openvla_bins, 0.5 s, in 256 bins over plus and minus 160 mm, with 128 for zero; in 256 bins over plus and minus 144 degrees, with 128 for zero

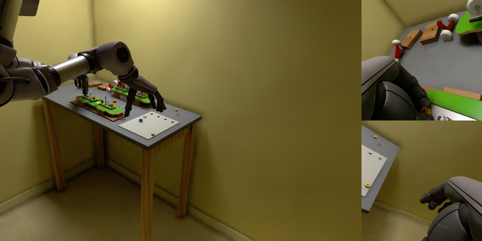R -134 -36 854, -8 90 43, 77 -22 61, 96, tips 15 -12 123, 26 105 124, 5 106 125, -16 106 122, -40 102 103. L -548 -162 1410, -9 90 42, 24 43 -87, 9, tips 15 -34 124, 21 -57 126, 5 -58 125, -11 -40 66, -27 -37 60. Base. Camera 1348, 8 -90 -43

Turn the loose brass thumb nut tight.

128 128 128 128 128 128 255 128 128 128 128 128 128 128 128 128 128 128 128 128 128 128 127 128 127 124 169 148 0 129 116 123 127 134 125 128 134 124 128 128 123 128 128 125 128 128 128
